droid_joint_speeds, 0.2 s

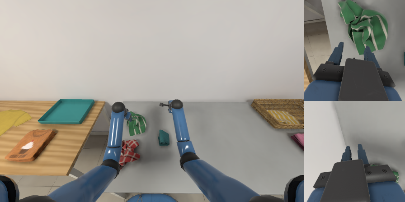R joints -6 28 90 -2 -78 93, 721 -153 973, 64 3 -77, -77 -4 -64, 22. L joints -2 23 101 -1 -103 -16, 622 202 951, 36 0 -93, -28 -95 -11, 62. Torso joints 668. Base. Head 0 42. Camera 114 0 1600, 74 0 -67, 0 -100 0

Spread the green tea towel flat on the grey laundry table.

[0.00, 0.00, 0.00, 0.00, 0.00, 0.00, 0.76, -0.15, 0.02, -0.17, -0.08, 0.01, 0.50, 0.35, 0.000, 0.000, 0.000, 0.00, 0.00, 0.00]
